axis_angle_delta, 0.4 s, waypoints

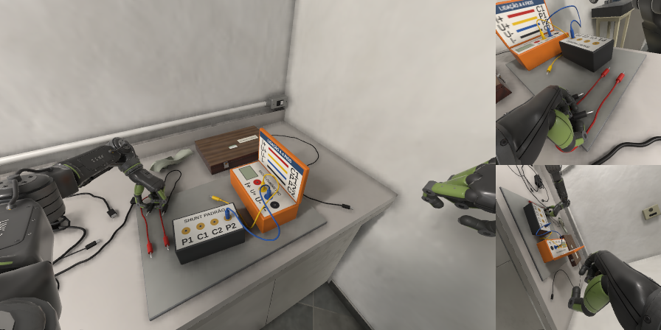R 386 -197 1191, 47 12 -87, 26 93 27, 14, tips 17 27 106, 17 68 108, 6 44 74, -10 40 66, -21 39 60. L 394 471 910, -42 -11 -90, -29 96 2, 10, tips 17 -29 106, 18 -64 107, 7 -43 73, -10 -40 63, -21 -39 59. Base. Camera 104 30 1439, 74 26 -63, 33 -94 0

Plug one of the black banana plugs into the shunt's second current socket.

right position: 0.1 0.0 0.0; gripper: 1.5; thumb: 0.0 0.0 0.0; index: 0.0 0.0 0.0; middle: 0.0 0.0 -0.1; ring: 0.0 0.0 -0.1; little: 0.0 0.0 0.0
left position: -0.1 0.2 0.4; gripper: 1.3; thumb: 0.0 0.1 0.0; index: -0.1 -0.3 0.0; middle: 0.0 0.0 0.1; ring: 0.0 0.0 0.3; little: 0.0 0.0 0.1
base: 0.0 0.0 0.0
